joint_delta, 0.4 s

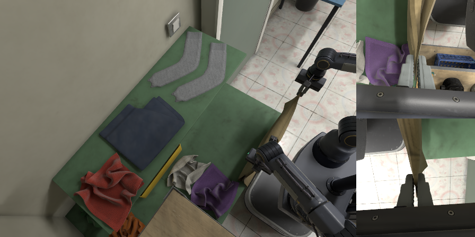R joints -12 -5 -12 111 -11 74 -86, 332 -251 1034, -1 17 -98, 100 -1 -1, 5. L joints -14 1 6 112 -20 75 -64, 335 181 1035, 0 0 -100, -100 1 0, 6. Torso joints 471. Base. Camera 406 490 2070, 30 -27 -91, -81 -58 -10

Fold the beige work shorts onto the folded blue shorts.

R519593482472516427469495 L522586481471479433487501 B500500500
